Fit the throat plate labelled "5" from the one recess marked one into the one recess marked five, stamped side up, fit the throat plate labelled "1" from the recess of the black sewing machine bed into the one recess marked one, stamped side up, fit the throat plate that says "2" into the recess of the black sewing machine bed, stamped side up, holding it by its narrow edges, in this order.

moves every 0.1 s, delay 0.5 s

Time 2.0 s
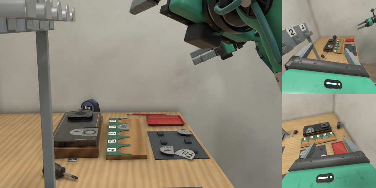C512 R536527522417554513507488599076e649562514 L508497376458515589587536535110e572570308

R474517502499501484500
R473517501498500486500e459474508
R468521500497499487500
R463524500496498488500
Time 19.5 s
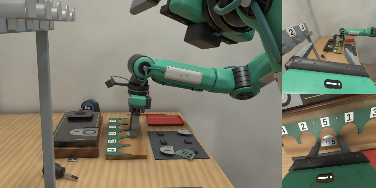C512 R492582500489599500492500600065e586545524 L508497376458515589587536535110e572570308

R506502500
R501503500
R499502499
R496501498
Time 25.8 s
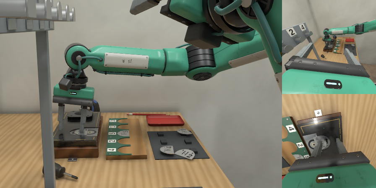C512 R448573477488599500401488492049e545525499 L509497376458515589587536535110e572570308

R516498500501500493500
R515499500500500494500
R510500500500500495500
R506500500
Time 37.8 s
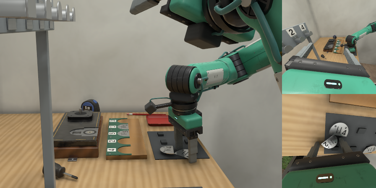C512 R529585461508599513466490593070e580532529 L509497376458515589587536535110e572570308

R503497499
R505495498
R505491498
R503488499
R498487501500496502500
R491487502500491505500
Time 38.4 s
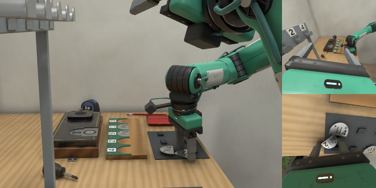C512 R530585461508599513466491593057e580532529 L508497376458515589587536535110e572570308

R484488503500486508500
R478488505500482511500
R471488507501476514500
R466489508503472515500
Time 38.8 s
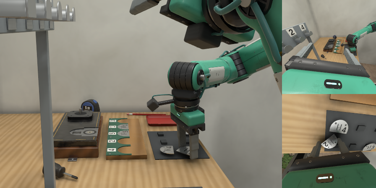C512 R531581461507599513465490593057e580531530 L509497376458515589587536535110e572570308

R463489508505470515500
R463490508506469514500
R463490509508468512500
R462490509510468510500
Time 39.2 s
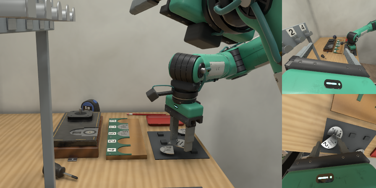C512 R523577463491599513446485583057e580527532 L508497376458515589587536535110e572570308

R462491510512468507500
R463492509512468503500
R464493509512467499500
R465494509512468495500
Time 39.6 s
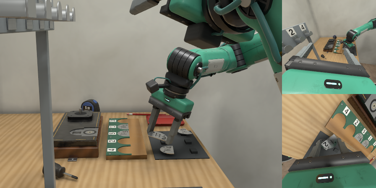C512 R507572466466594510421466551057e581522535 L508497376458515589587536535110e572570308

R466495508511468491500
R468496507509469488500
R470496508507469486500
R472497508506469484500
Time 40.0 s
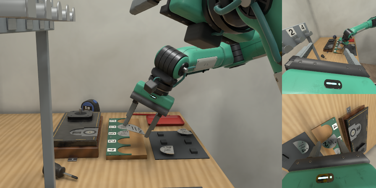C512 R490569470455589506411455503057e577518534 L508497376458515589587536535110e572570308

R473498508504470482500
R475499507502472481500
R478500506500474483500
R481500505498478485500
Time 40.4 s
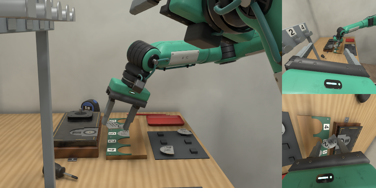C512 R476568474467594501415471456057e566514528 L508497376458515589587536535110e572570308

R487502504498483488500
R490502503498487491500
R494503502499492495500
R497502501500496498500
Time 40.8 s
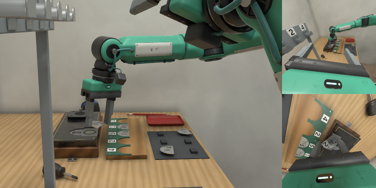C512 R464568477493600497437493422057e551511515 L508497376458515589587536535110e572570308

R501502500500498499500
hold
hold
hold
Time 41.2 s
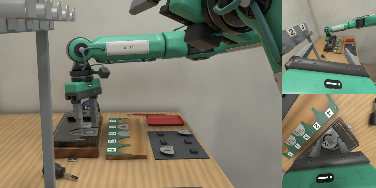C512 R458569479511599494457499410057e542509503 L508497376458515589587536535110e572570308

hold
hold
hold
hold
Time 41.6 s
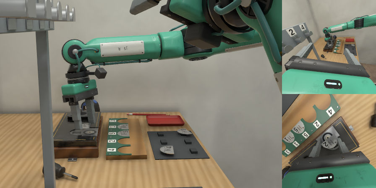C512 R457571479513599494459500409057e541510502 L508497376458515589587536535110e572570308

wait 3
R501502500502500503500
R502505500503500506500
R502507500503500507500
R502505500502500506500
R501503500
R501501499501501502500
hold
R502499499500500501510
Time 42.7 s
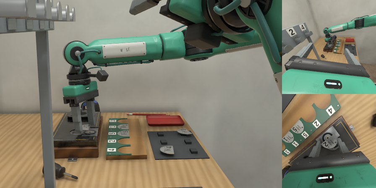C512 R458572479508600497459500409057e544511506 L508497376458515590587536535110e572570308

R501499500500500500508
R501499500
hold
R502499499500498500500
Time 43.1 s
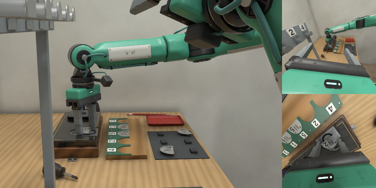C512 R458574479503600499458500409057e545512507 L508497376458515589587536535110e572570308

R505497499500493500500
R508496499500486500500
R512496499500479500500
R514497499500475499500
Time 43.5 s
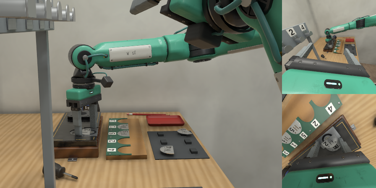C512 R458574479503600499458500409067e545512507 L509497376458515589587536535110e572570308

R513499499500476499500
R511499499500480499500
R508499499500487499500
R505499499500493500465
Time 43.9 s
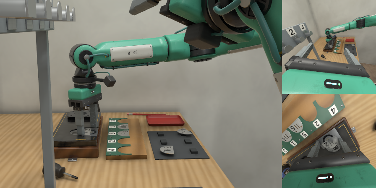C512 R460573479503600499472500404065e547511510 L508497376458515589587536535110e572570308

R502499499500497500500
R502500499
hold
R501499500
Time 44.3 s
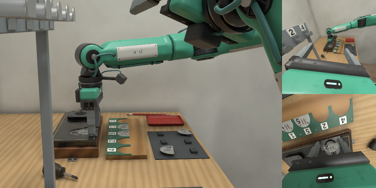C512 R465573479504600500504500400065e549511513 L509497376458515589587536535110e572570308

hold
hold
hold
hold
